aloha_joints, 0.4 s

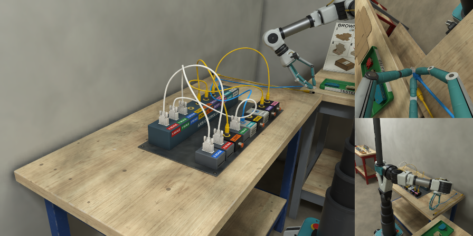R joints 92 64 -116 96 -80 109 -164, 285 -395 56, -68 -19 -71, 68 19 -71, 10, tips 0 -10 200, 10 5 202, -11 6 201. Torso joints 375. Base. Camera -24 1142 532, 52 -75 -41, -82 -58 0
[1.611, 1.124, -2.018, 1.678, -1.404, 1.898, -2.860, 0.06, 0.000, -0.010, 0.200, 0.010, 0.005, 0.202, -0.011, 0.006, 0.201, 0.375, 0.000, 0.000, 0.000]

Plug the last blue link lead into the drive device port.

[1.621, 1.141, -2.007, 1.695, -1.393, 1.887, -2.836, 0.00, 0.000, -0.006, 0.200, 0.001, 0.004, 0.199, -0.001, 0.003, 0.198, 0.375, 0.000, 0.000, 0.000]
